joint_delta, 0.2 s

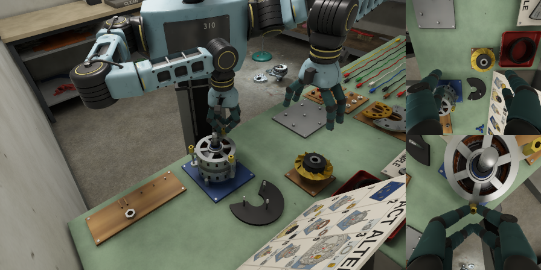R joints 88 11 -87 114 -91 93 31, 310 41 119, 0 0 -100, -32 -95 0, 5, tips 18 -11 130, 19 11 131, -19 4 128, -19 -4 127. L joints 129 58 -116 113 -69 91 80, 423 241 220, 0 0 -100, 87 49 0, 108, tips 19 62 132, 19 -62 131, -19 -62 131, -19 63 131. Torso joints 697. Base. Camera 917 -51 611, -76 3 -65, 11 99 -9

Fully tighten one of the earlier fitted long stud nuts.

R500489501485500501671495t500535473i500452451m500460459r500540460 L500500500500500500500501t500500500i500500500m500499501r500500500 B500500500
